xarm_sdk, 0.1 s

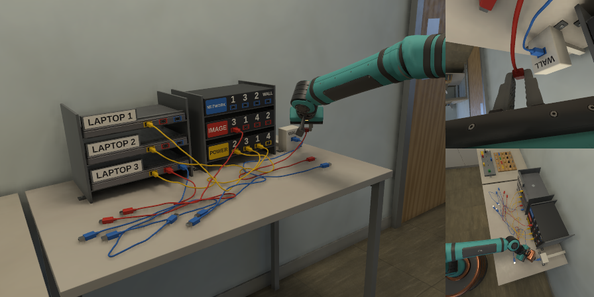R 805 -18 115, 62 -45 -65, 59 81 -1, 16. Camera -329 789 471, 88 -37 -30, -40 -92 -5
arm.set_servo_cartesian([804.7, -18.3, 114.8, -179.3, 49.8, 144.6])
arm.set_gripper_position(122)

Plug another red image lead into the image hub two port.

arm.set_servo_cartesian([799.7, 31.4, 150.7, -179.9, 50.3, 164.1])
arm.set_gripper_position(0)
